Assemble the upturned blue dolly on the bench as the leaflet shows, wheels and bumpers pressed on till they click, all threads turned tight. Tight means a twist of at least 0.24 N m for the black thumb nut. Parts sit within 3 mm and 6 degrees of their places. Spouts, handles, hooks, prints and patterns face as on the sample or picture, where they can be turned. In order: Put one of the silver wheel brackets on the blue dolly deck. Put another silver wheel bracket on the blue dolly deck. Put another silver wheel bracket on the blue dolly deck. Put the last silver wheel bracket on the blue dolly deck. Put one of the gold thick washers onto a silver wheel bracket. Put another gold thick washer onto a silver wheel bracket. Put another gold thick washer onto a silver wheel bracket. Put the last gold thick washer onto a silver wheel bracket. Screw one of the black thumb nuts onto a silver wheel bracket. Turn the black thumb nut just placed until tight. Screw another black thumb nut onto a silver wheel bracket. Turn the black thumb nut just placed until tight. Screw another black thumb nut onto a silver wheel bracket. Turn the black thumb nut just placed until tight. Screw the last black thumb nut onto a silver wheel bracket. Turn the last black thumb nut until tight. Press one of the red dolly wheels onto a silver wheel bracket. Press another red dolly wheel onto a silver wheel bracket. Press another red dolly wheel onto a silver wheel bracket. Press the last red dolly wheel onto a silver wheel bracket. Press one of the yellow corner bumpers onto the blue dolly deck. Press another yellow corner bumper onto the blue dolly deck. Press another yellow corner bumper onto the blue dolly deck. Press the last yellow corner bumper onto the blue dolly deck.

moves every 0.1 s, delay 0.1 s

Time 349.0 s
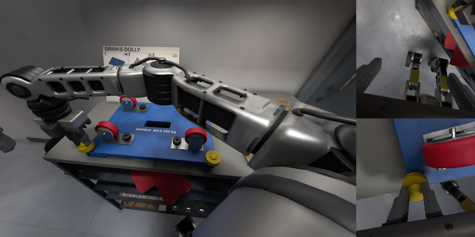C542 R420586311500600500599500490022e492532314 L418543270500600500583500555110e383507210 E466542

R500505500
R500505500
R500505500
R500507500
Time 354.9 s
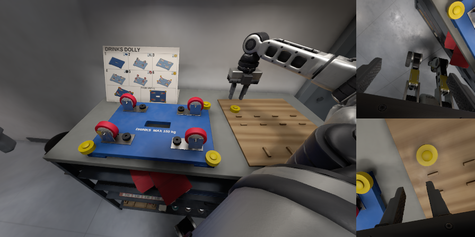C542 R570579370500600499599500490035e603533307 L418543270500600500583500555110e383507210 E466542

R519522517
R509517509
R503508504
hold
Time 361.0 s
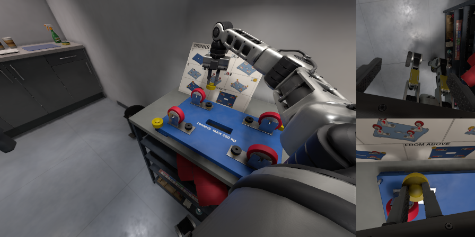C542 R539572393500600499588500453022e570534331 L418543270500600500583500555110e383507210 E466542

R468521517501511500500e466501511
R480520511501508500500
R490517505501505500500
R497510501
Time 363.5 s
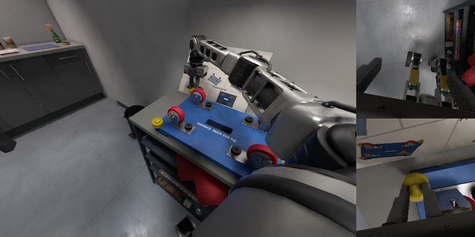C542 R522583401500600500581500441022e551535335 L418543270500600500583500555110e383507210 E466542

R500505500
R501505500
R500505500
R500505500
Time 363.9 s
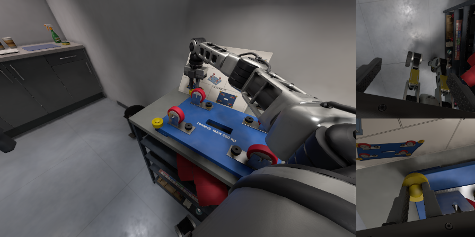C542 R523585401500600500581500441022e551536335 L418543270500600500583500555110e383507210 E466542

R500506500
R500506500
R500505500
R500505500
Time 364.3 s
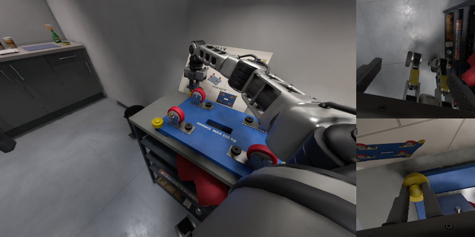C542 R522587401500600500581500441022e551537335 L418543270500600500583500555110e383507210 E466542

R500505500
R500506500
R500508500
R500511500
R500513500
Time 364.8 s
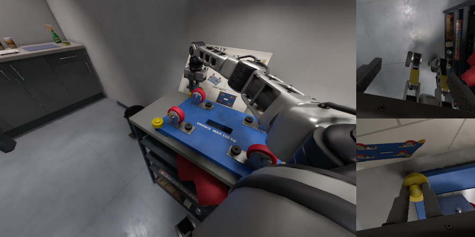C542 R522588401500600500581500441022e551538336 L418543270500600500583500555110e383507210 E466542

R500515500
R501516500
R501519500
R501521500
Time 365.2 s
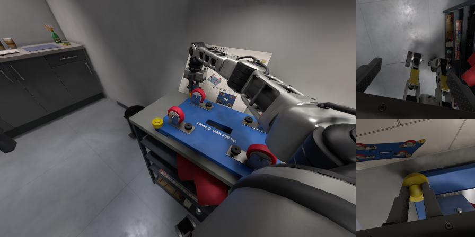C542 R522588402500600501581500441022e551538336 L418544270500600500583500555110e383507210 E466542

R500523500
R500525500
R500503503
R501503501 L500501504
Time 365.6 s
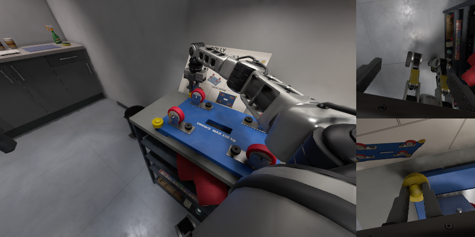C542 R522588402500600501581500441022e550538336 L418544270500600500583500555110e383507211 E466542

hold
hold
hold
R500503501
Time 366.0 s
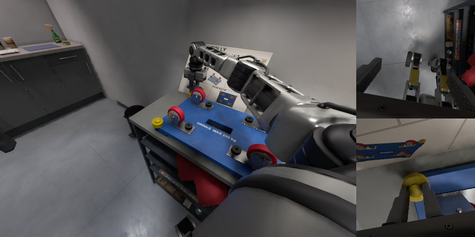C542 R522588401500600500581500442022e551538335 L418543270500600500583500555110e383507210 E466542

hold
R501502500
R501500500
hold
hold
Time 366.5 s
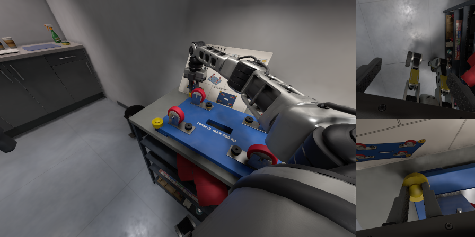C542 R522588401500600500581500442022e551538335 L418543270500600500583500555110e383507210 E466542

R501500500500500500513
hold
hold
R499500500
R499496500
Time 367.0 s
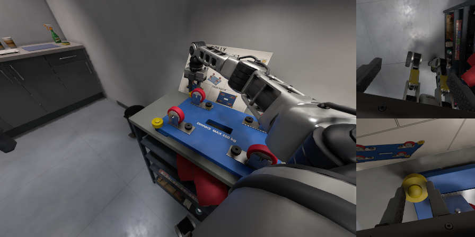C542 R523588401500600500581500441035e551538335 L418543270500600500583500555110e383507210 E466542

R499484500
R500471499
R501458495
R502451489500500500540
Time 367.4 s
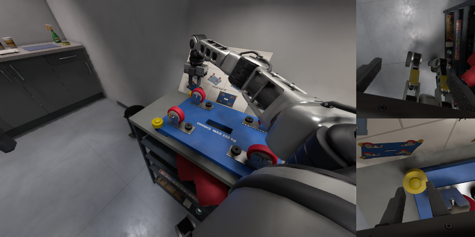C542 R523580401500600500581500442035e551535335 L418544270500600500583500555110e383507210 E466542

R503450479500500500540
R505455470500500500540e530486495
R507461462500500500518e537488491
R508468456e539487488
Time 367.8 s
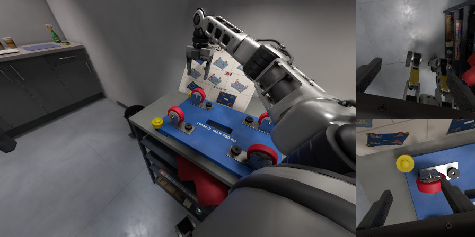C542 R525557388500600501581501442090e564528333 L418544270500600500583500555110e383507210 E466542

R508477452e540486485
R507485453e536487484
R506495461e527493487
R504502473e519499490
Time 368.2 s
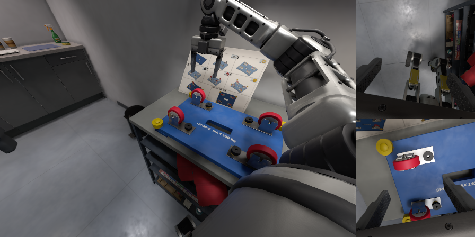C542 R528550370500600501581501442090e578523327 L418544270500600500583500555110e382507210 E466542

R501503487e508501496
R500501496
hold
hold
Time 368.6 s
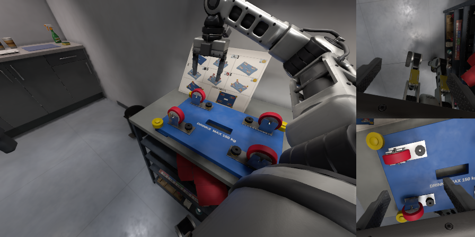C542 R528551366500600500581500442090e581523325 L418544270500600500583500555110e383507210 E466542

hold
hold
hold
hold
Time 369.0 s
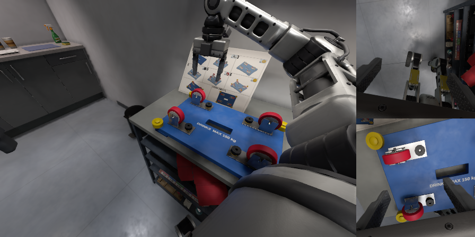C542 R528551366500600500581500442090e581523325 L418544270500600500583500555110e383507210 E466542

hold
hold
hold
hold
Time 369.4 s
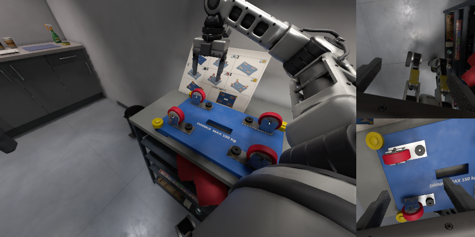C542 R528551366500600500581500442090e581523325 L418544270500600500583500555110e382507210 E466542

done
